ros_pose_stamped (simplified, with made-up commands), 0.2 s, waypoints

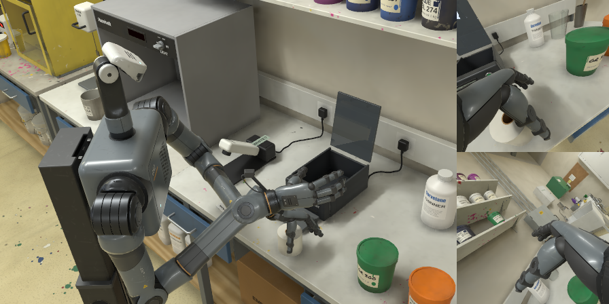R 557 -15 406, 66 75 0, 73 -64 25, 96, tips 17 -13 122, 29 106 124, 6 107 125, -18 107 121. L 516 82 65, 22 -29 -93, -80 -60 0, 96, tips 17 13 122, 29 -106 123, 6 -107 125, -18 -107 121. Camera 441 -1082 1234, -9 82 -57, 99 5 -10
right_pose: {position: {x: 0.5574, y: -0.0154, z: 0.4061}, orientation: {x: -0.603, y: -0.368, z: -0.676, w: 0.209}}
right_gripper: {position: 0.0960}
right_thumb: {thumb_x: 0.0168, thumb_y: -0.0127, thumb_z: 0.1219}
right_index: {index_x: 0.0291, index_y: 0.1059, index_z: 0.1235}
right_middle: {middle_x: 0.0056, middle_y: 0.1070, middle_z: 0.1246}
right_ring: {ring_x: -0.0180, ring_y: 0.1068, ring_z: 0.1211}
left_pose: {position: {x: 0.5163, y: 0.0820, z: 0.0648}, orientation: {x: 0.879, y: -0.439, z: 0.167, w: 0.082}}
left_gripper: {position: 0.0960}
left_thumb: {thumb_x: 0.0169, thumb_y: 0.0126, thumb_z: 0.1220}
left_index: {index_x: 0.0291, index_y: -0.1060, index_z: 0.1235}
left_middle: {middle_x: 0.0056, middle_y: -0.1069, middle_z: 0.1246}
left_ring: {ring_x: -0.0180, ring_y: -0.1070, ring_z: 0.1210}

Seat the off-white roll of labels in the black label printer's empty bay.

right_pose: {position: {x: 0.5573, y: -0.0154, z: 0.4062}, orientation: {x: -0.603, y: -0.368, z: -0.676, w: 0.209}}
left_pose: {position: {x: 0.5028, y: 0.0884, z: 0.0646}, orientation: {x: 0.879, y: -0.439, z: 0.167, w: 0.082}}
